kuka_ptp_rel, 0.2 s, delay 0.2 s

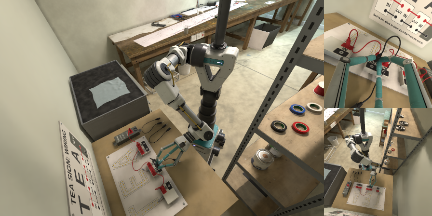R joints 110 -5 -136 101 -130 92 57, 633 -73 68, 82 -44 -37, -49 -87 -4, 7, tips 0 -13 199, 4 7 197, -5 6 197. Torso joints 320. Base. Camera 860 178 835, -56 -42 -72, -50 86 -11

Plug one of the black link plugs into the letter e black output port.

PTP_REL {A1 -0.85, A2 3.35, A3 2.91, A4 -0.34, A5 0.73, A6 -1.28, A7 -4.56}
GRIP(0.0)
SET_torso({t1 2.0})
